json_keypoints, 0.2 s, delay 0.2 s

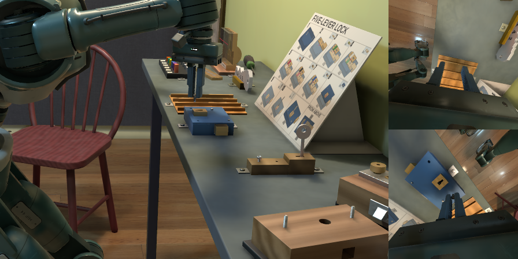R 416 58 75, 0 -1 -100, -89 46 -1, 8. L 443 327 148, 0 1 -100, 100 0 0, 41. Base. Camera 153 -1429 438, 17 94 -29, 99 -16 5
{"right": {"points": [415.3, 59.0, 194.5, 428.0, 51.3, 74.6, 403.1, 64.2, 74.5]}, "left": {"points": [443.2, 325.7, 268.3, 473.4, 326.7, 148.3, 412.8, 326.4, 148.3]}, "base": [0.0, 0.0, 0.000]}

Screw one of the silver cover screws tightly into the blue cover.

{"right": {"points": [411.0, 72.6, 177.8, 420.2, 67.7, 57.9, 402.1, 76.2, 57.8]}, "base": [0.1, 0.1, 0.000]}
